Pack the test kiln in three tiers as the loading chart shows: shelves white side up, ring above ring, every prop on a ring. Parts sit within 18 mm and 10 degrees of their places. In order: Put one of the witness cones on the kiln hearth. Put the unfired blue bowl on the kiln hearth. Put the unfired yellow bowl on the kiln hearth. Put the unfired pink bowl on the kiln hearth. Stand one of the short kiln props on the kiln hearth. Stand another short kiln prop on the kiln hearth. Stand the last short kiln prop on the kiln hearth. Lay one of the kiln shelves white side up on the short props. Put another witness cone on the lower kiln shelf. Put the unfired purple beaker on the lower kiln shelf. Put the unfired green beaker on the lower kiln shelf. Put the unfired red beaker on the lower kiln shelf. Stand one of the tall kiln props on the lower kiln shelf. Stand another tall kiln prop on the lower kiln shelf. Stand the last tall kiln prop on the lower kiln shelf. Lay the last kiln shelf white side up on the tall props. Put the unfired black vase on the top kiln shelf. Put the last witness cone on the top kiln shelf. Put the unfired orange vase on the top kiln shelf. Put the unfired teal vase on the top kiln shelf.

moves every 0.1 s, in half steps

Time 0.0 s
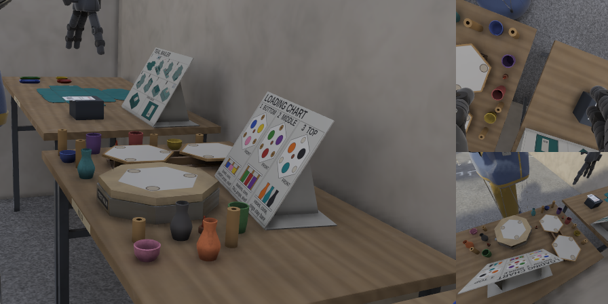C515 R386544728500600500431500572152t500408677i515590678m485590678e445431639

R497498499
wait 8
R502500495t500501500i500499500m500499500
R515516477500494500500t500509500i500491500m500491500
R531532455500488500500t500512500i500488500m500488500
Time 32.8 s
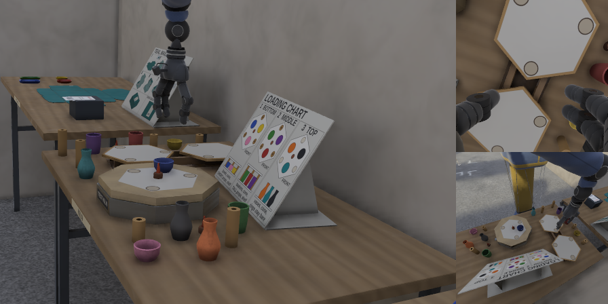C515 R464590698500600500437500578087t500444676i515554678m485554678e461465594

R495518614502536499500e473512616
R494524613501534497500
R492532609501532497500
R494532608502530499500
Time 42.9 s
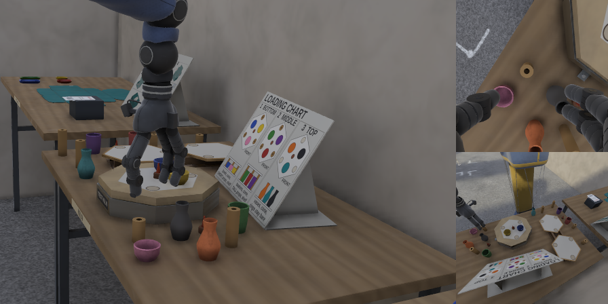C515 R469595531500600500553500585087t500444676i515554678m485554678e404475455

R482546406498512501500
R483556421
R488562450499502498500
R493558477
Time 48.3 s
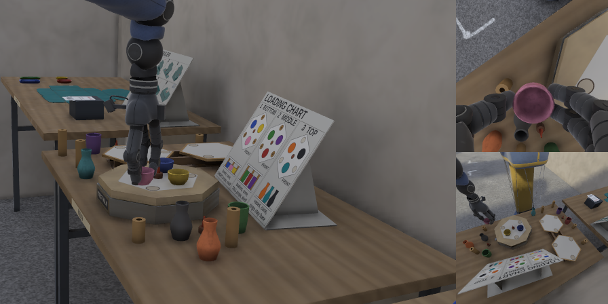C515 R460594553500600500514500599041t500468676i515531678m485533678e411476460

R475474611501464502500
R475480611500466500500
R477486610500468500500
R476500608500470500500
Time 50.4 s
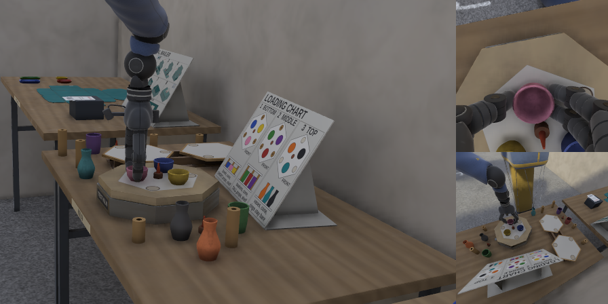C515 R452606591500600500478500597041t500468676i515531678m485533678e441476493

R498496501
hold
hold
hold
hold
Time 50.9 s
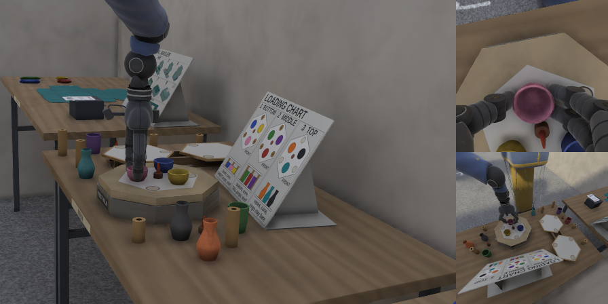C515 R452606591500600500478500597042t500468676i515531678m485533678e441476493

hold
Rt500509498m500491498
Rt500504499i500497499m500496499
Rt500499500i500501500m500501500
Rt500498500i500502500m500502500
Rt500497500i500503500m500503500
Rt500496500i500504500m500504500
Rt500490500i500511500m500510500
Rt500490500i500510500m500508500
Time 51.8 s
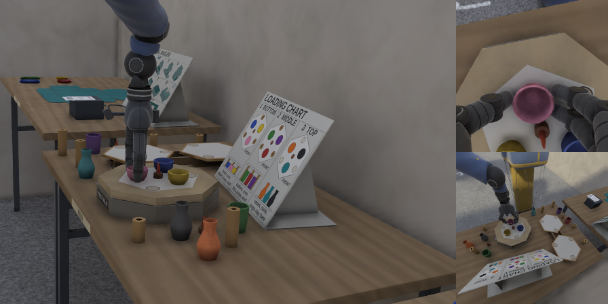C515 R452606591500600500478500597050t500463676i515535678m485537678e441476493

Ri500508500
hold
R496492500t500501500i500499500m500499500
R496470500t500505500i500496500m500497500
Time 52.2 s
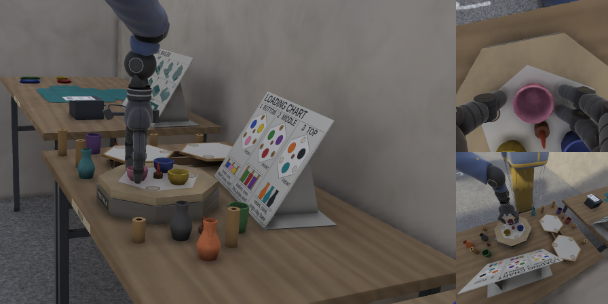C515 R452606591500600500478500597066t500455676i515544678m485544678e441476493

R497444499t500502500i500499500m500499500
R502432486499494498500t500504500i500497500m500496500
R504434469500488500500t500499500i500501500m500500501
R510448439500482500500m500501500e452478437
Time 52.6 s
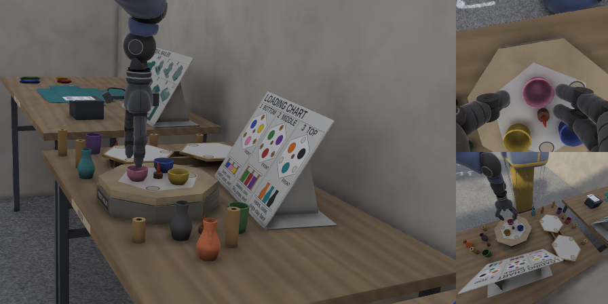C515 R453594587501600500474500596060t500458676i515541678m485541678e437472487

R516462416500476500500
R517480400498470501500
R515494396498466501500
R515502396498464501500
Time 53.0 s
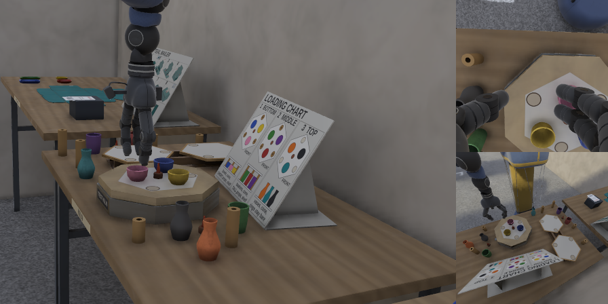C515 R457589568500600501454500589063t500457676i515542678m485543678e423470471

R512510395499464498500
R510518396499466498500
R510528399499468498500
R510540412499472498500
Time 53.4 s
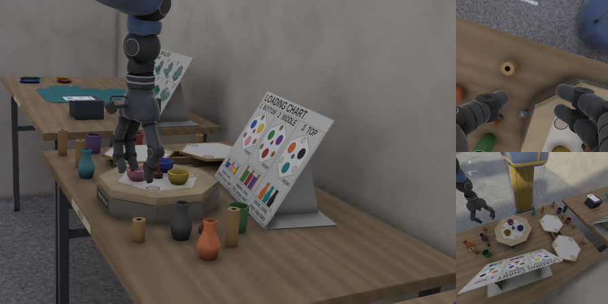C515 R460593546500600501433500575063t500457676i515542678m485543678e408474457

R509550428499478498500
R503556453497486499500
R500554478
R499532494499498498500
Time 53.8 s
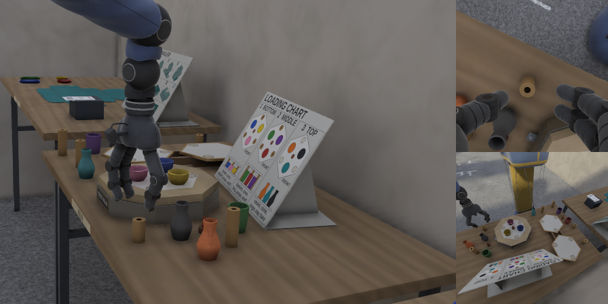C515 R461605535500600500426500567063t500457676i515542678m485543678e404476454

hold
R496496502
hold
R498500501t500503500i500496500m500496500
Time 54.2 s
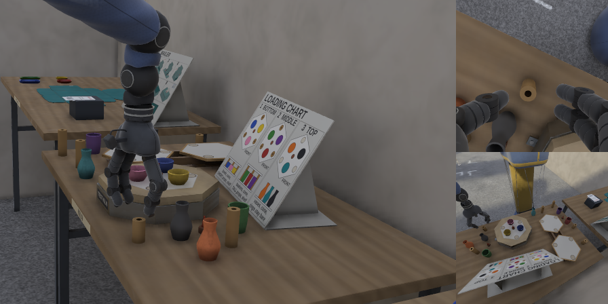C515 R461607535500600500425500566063t500457676i515542678m485543678e403476454

R504516500t500511500i500488500m500488500
R510534497t500511500
R510542497t500511500i500488500m500488500
R504540498500500500500t500511500i500488500m500488500
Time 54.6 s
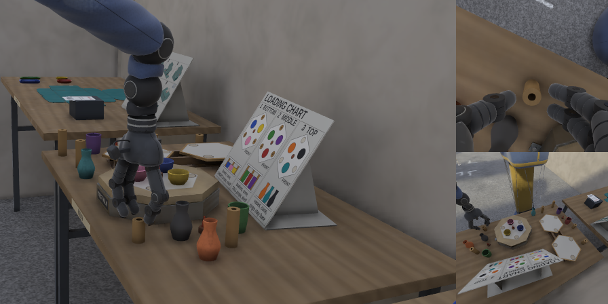C515 R463613534500600500425500566040t500468676i515530678m485531678e406477456

R499528498t500511500i500489500m500488500
R496516502i500494500m500493500
R496504502t500503499m500497499
R496500502t500506498i500495498m500495498
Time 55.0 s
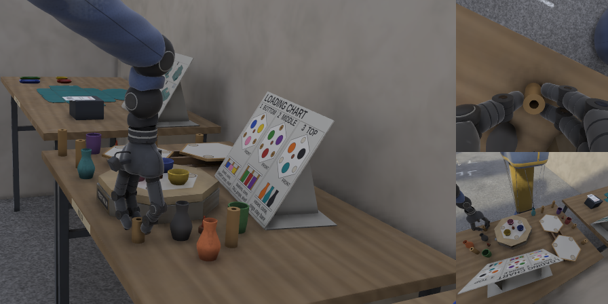C515 R463618534500600500425500566021t500478676i515521678m485521678e408478457

Rt500510496i500491497m500492497
R498498501
hold
hold
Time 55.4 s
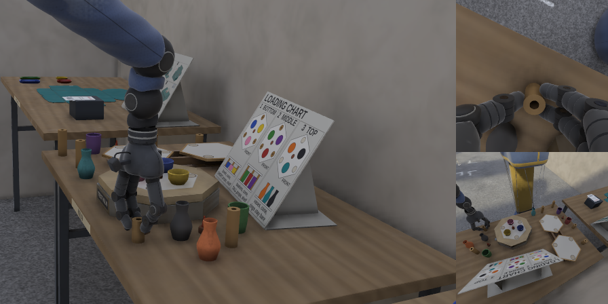C515 R463618534500600500425500566017t500480675i515519677m485519677e408478457

R498470501500498500500
R497442504500494500500
R496416515500484500500
R498408528500472500500
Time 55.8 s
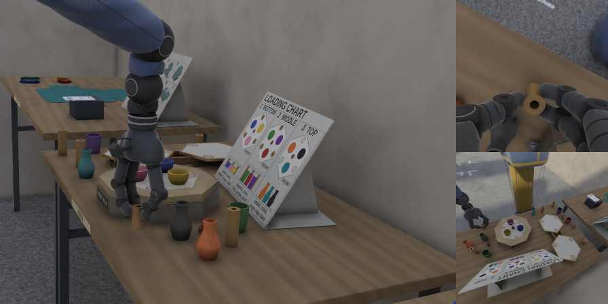C515 R463608535500600500422500562017t500480675i515519677m485519677e405477455

R500412540500466500500
R501426551500464500500
R500438558498462501500e534484523
R501448560498462501500e541482529
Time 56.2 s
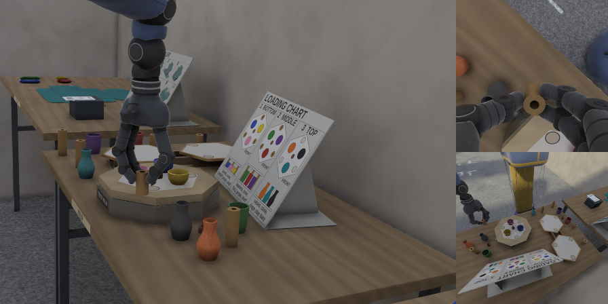C515 R463593545501600500408501540017t500480675i515519677m485519677e408474458

R502458566499462503500
R501466569501462502500
R504472574500462500500
R502482580500464500500
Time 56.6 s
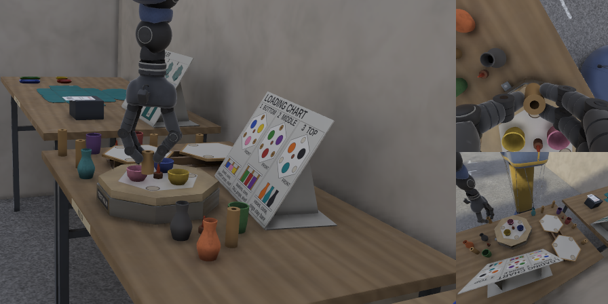C515 R464586559500600500401500514017t500480675i515519677m485519677e418471466

R502502584500464500500
R502520580500466500500e556498559
R499540561500474500500e546504546
R498552537502482499500e527514531
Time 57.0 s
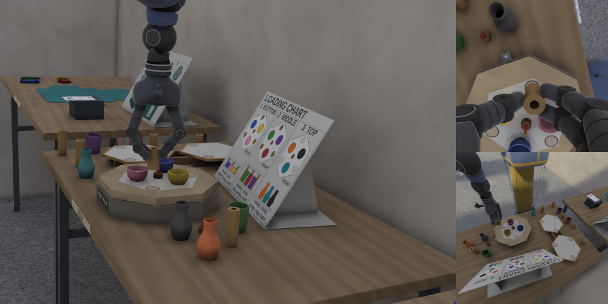C515 R465590574500600499401500490017t500480675i515519677m485519677e430471478

R496552515502490499500
R497542504
R496522500
hold
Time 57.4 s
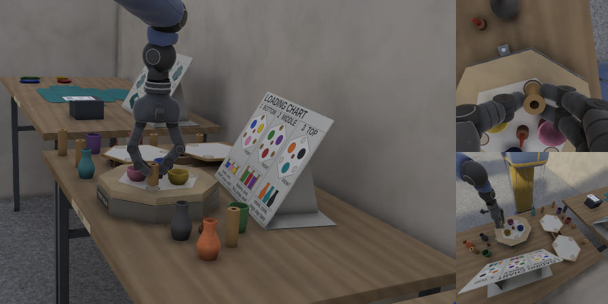C515 R465599576500600500401500485017t500480675i515519677m485519677e433474481

hold
hold
R498500501
R500504500
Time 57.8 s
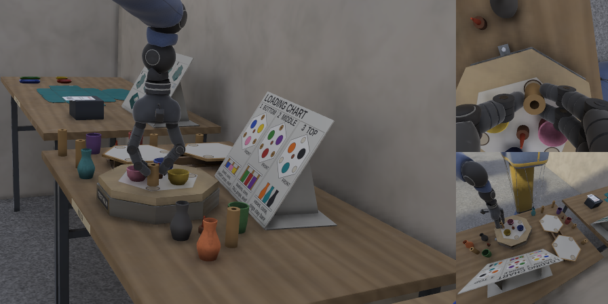C515 R465599577500600500401500486017t500480675i515519677m485519677e433474481

R499508498
R499506498
R500506500
R498504501
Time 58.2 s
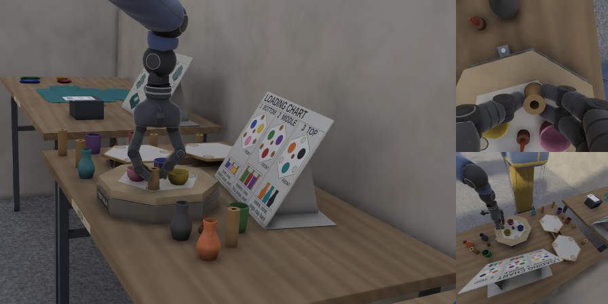C515 R466602576500600500401500486017t500480675i515519677m485519677e433475481

R496506502
R498496501
hold
hold
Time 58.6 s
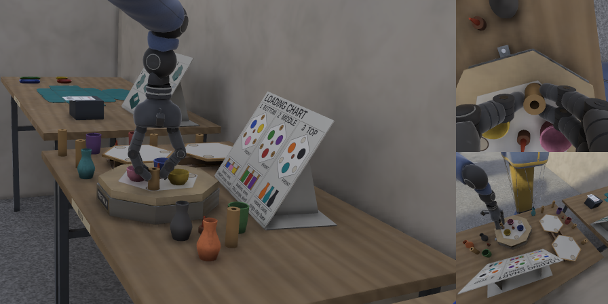C515 R466602576500600500401500486017t500480675i515519677m485519677e433475481

hold
R496496502
hold
Rt500506498i500495498m500496499
Rt500502500i500498500m500499500
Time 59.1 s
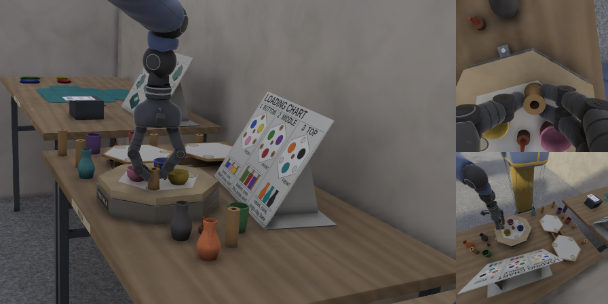C515 R466602576500600500401500486017t500480675i515519677m485519677e433475481

Rt500499500i500501500m500501500
R496496502t500498500i500502500m500502500
Rt500497500i500504500m500503500
Rt500495500i500506500m500505500
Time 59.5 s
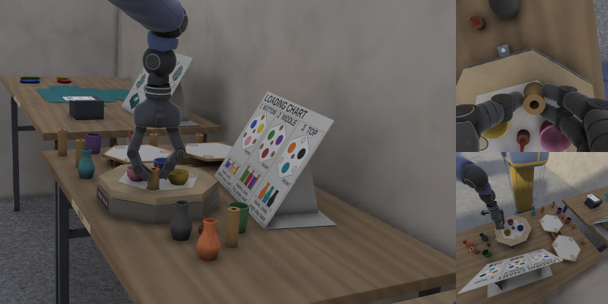C515 R465602576500600500401500486021t500478675i515521677m485521677e433475481

Rt500486500i500515500m500515500
Rt500481501i500519501m500519501
hold
Ri500508500
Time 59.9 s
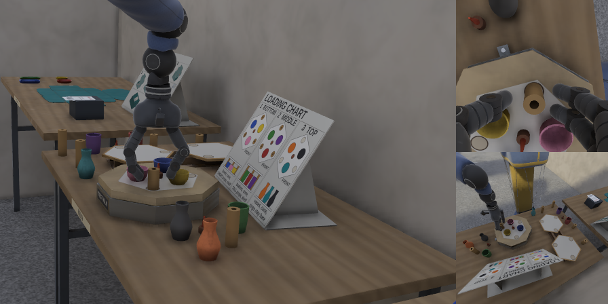C515 R465602576500600500401500486057t500460676i515539678m485539678e433475481

Rm500504500
R498490501
R498464501t500499500
R498438505500502500500
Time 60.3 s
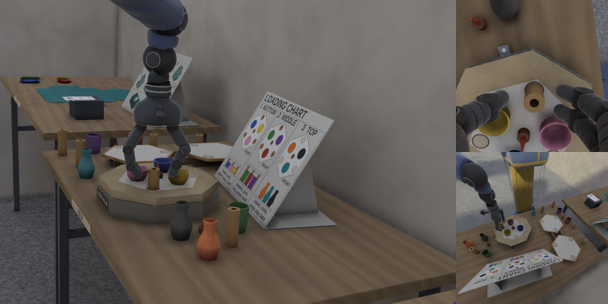C515 R466599576500600500401500486062t500457676i515542678m485542678e432475481

R500424522498506501500
R501424547498510501500
R504438579498516501500e546454560
R507456602500520500500e557454583
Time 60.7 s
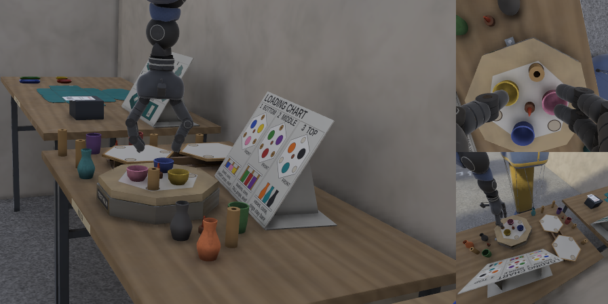C515 R466585585500600500400500493063t500457676i515542678m485542678e437468487

R510472614500522500500e562462601
R507486613498524501500e559466605
R508490614500526500500e556470611
R507496613500528500500e549484605
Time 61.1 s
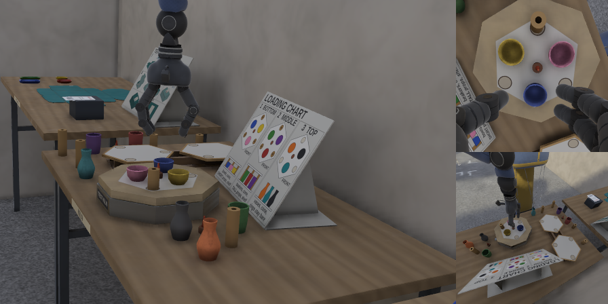C515 R469581609500600499401500511063t500457676i515542678m485542678e449460509

R507500615500530500500
R508502614502532499500
R509504616502532499500
R508506614502534499500e529492611
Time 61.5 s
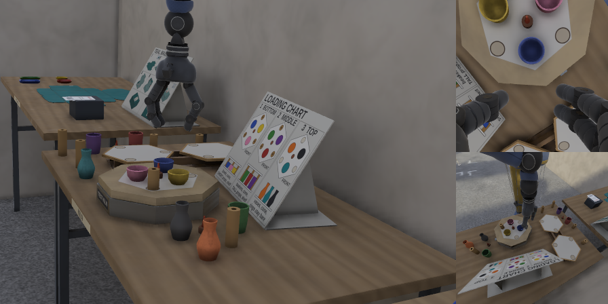C515 R471582633499600500406499533063t500457676i515542678m485542678e458461532

R508506614499534498500e525480622
R508504614501534497500e519494614
R508508614502534499500e515514609
R510508614502536499500
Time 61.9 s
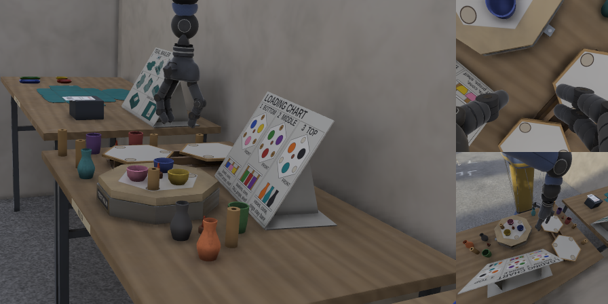C515 R473584657499600499417500555063t500457676i515542678m485542678e463459557

R510506614502534499500
R510508614501534497500
R511508615501534497500
R510508614501532497500e490504615
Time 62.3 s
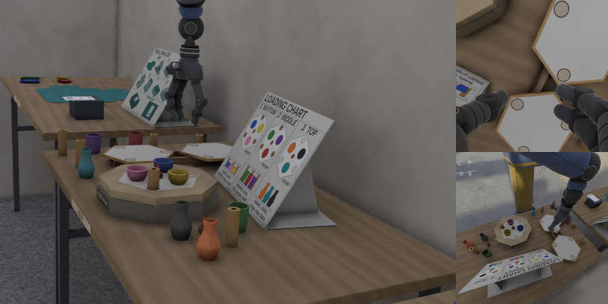C515 R475586678499600500431500573063t500457676i515542678m485542678e463464580

R510508614501532497500e484492620
R510506614501530497500e479504623
R510510614502528499500e476524613
R512512613502526499500
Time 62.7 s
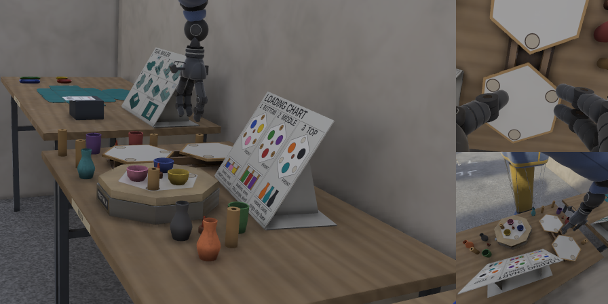C515 R478589705499600500452500588063t500457676i515542678m485542678e459464605

R513512610501524497500
R514510612501522497500
R510520614501522497500
R510526609501518497500
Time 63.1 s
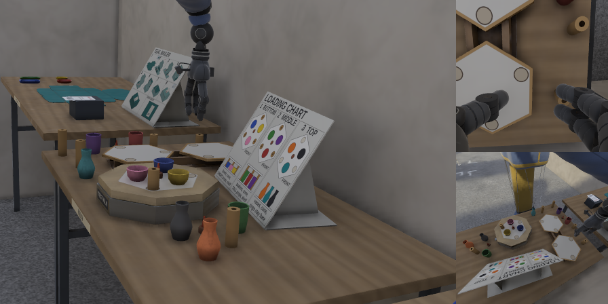C515 R481593729499600500468500595063t500457676i515542678m485542678e450472630

R510534600501510497500
R511546584501504497500e420558621
R506556553e434558591
R503554523
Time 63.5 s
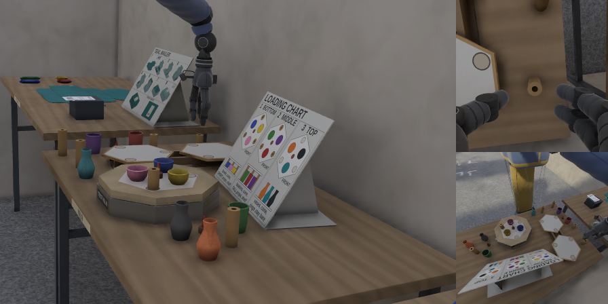C515 R483602746499600499473500596063t500457676i515542678m485542678e436482653

R499536503501500497500
hold
R499498498
hold
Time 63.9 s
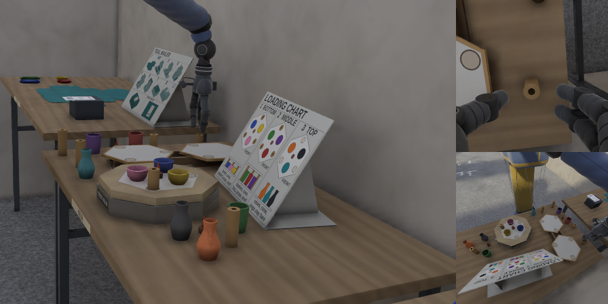C515 R484607747499600500473500596063t500457676i515542678m485542678e434486655

hold
hold
R496498497
R496498496
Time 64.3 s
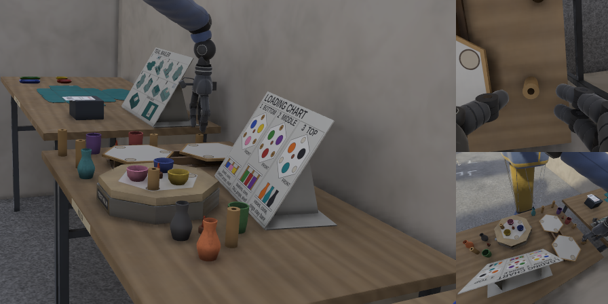C515 R484607748500600500473500596063t500457676i515542678m485542678e434486655

R497498495
hold
hold
R496498500
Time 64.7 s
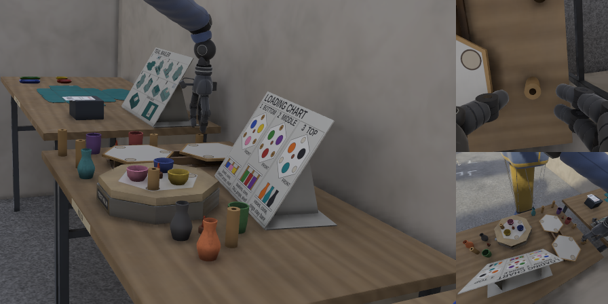C515 R484607747500600500473500596063t500457676i515542678m485542678e435486654

Rt500501500i500499500m500499500
R495510498t500509500i500491500m500491500
R496528497t500512500i500488500m500488500
R496542497t500512500i500488500m500488500
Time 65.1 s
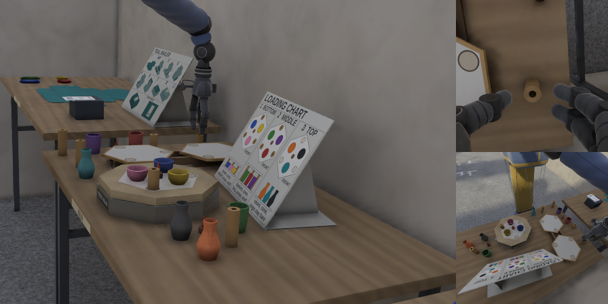C515 R483609747500600500473500596054t500461677i515538678m485538678e434488655

R497542499t500512500i500488500m500488500
R495534498t500512500i500488500m500488500
R495520498t500508500i500493500m500492500
R496508497t500504499i500497499m500497499
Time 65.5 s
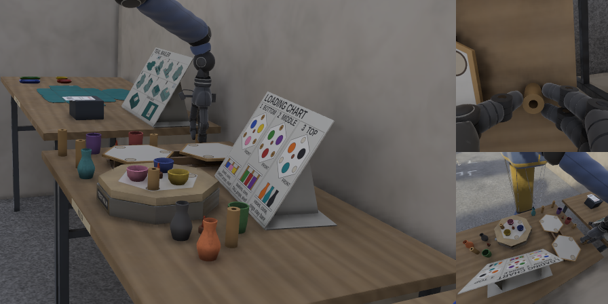C515 R483617747499600500473500596024t500476677i515523678m485524678e431494657

R497504499t500508497i500494498m500494498
Rt500511496i500491497m500491497
hold
R496500497m500492498
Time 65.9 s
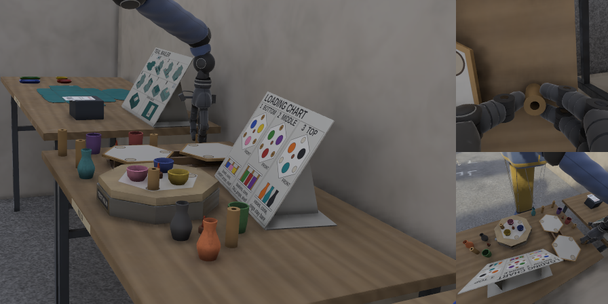C515 R484618747500600500473500596017t500480675i515520677m485520677e431494658

hold
hold
R496470496
R495444489499504498500
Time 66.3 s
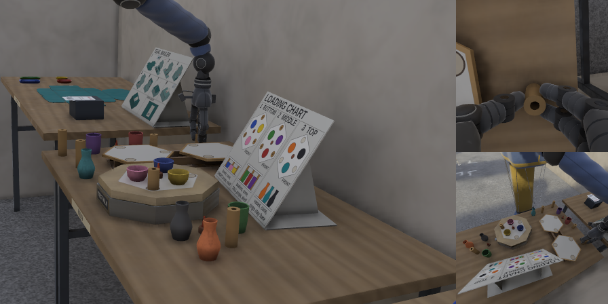C515 R483617747500600500473500596017t500480675i515520677m485520678e432493656

R497426463499510498500
R494430434500516500500e566446413
R497438410501520502500e572452394
R496448399501524502500e566468386
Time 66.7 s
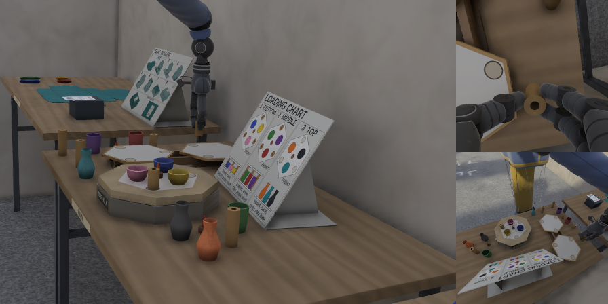C515 R483604737501600500481500598017t500480675i515520677m485520678e446481638

R498456394499528503500e554464390
R496460390499530503500e547454393
R496464390499532503500e540464393
R496464390499536503500e535476391
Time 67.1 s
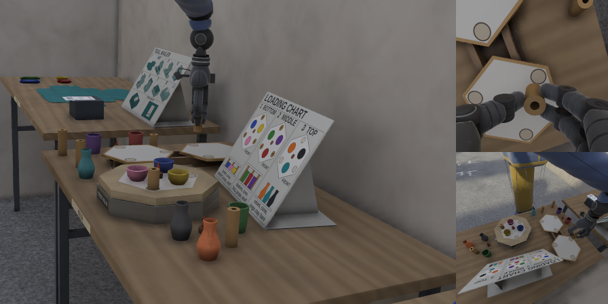C515 R483595713501600501504499600017t500480675i515520677m485520678e457471612

R497470387499538503500e527466394
R498470389499538503500e521460400
R498472389499538503500
R497476387498538501500
